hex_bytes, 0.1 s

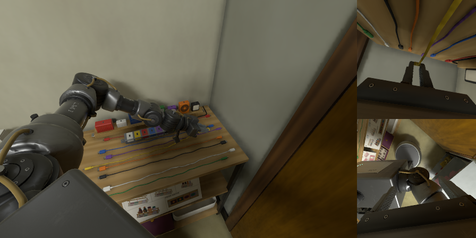R 269 80 -161, -14 99 -6, 91 10 -40, 110. L 130 559 550, 81 52 28, -34 3 94, 16. Base. Head 34 42. Camera 628, 0 67 74, 100 0 0

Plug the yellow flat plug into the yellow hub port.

80080080080080080000075E7FB71E7EB85763BFFF800800800800800
